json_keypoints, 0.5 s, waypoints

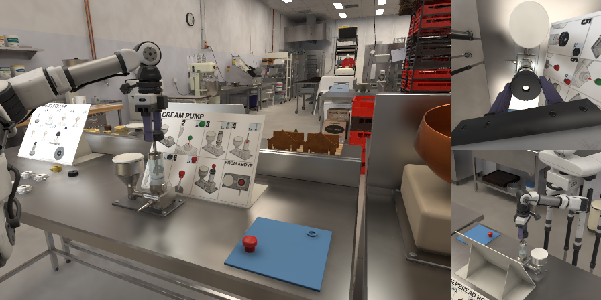R 702 216 230, -1 1 -100, 85 53 0, 56. Camera 219 -473 405, 73 63 -27, 65 -76 -3
{"arm": {"points": [702.9, 215.4, 350.1, 669.8, 196.2, 230.2, 734.4, 236.2, 230.0]}}

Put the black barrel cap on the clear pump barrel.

{"arm": {"points": [702.1, 215.8, 301.3, 671.4, 198.7, 181.2, 732.8, 233.7, 181.4]}}
